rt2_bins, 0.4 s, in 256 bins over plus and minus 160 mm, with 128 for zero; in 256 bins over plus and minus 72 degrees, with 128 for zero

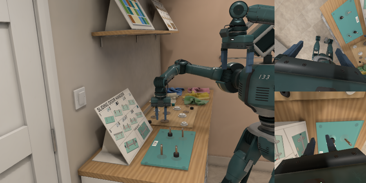R 463 -320 104, 1 1 -100, -86 51 0, 36. L 389 148 434, 0 0 -100, 0 -100 0, 110. Base. Camera 1085 823 570, -38 -90 -23, -92 40 -5

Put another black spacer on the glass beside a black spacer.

0 121 56 121 128 128 135 172 128 128 128 128 128 128 0 128 128 128
